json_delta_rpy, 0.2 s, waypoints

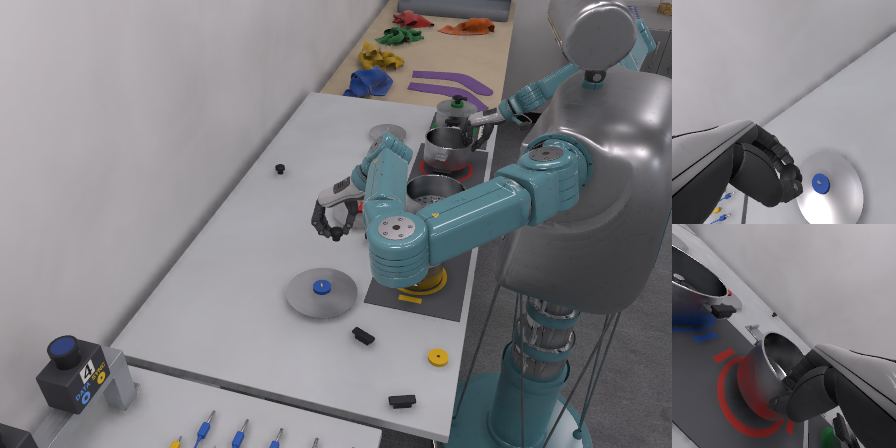R 383 -385 931, 21 7 -97, 92 31 23, 0, tips 16 37 124, 20 50 125, 4 51 125. L 441 296 1037, 0 0 -100, -87 -50 0, 22, tips 16 -28 125, 22 -64 126, 4 -64 126. Base. Camera -79 1145 1796, 42 -68 -60, -85 -52 0

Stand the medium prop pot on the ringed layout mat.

{"right": {"position": {"x": -0.8, "y": -0.9, "z": -17.5}, "rotation": {"roll": 0.2, "pitch": -0.4, "yaw": 5.0}, "thumb": {"thumb_x": 4.4, "thumb_y": 21.0, "thumb_z": -8.0}, "index": {"index_x": 0.0, "index_y": -6.8, "index_z": -2.6}, "middle": {"middle_x": 0.2, "middle_y": -4.1, "middle_z": -2.1}}, "left": {"position": {"x": -0.3, "y": -0.1, "z": -0.2}, "grip": 0.06, "thumb": {"thumb_x": 0.8, "thumb_y": -13.8, "thumb_z": -3.3}, "index": {"index_x": -1.3, "index_y": 9.5, "index_z": -3.1}, "middle": {"middle_x": 0.2, "middle_y": 3.4, "middle_z": -1.2}}, "base": {"forward": 0.0, "left": 0.2, "turn_left": 0.0}}
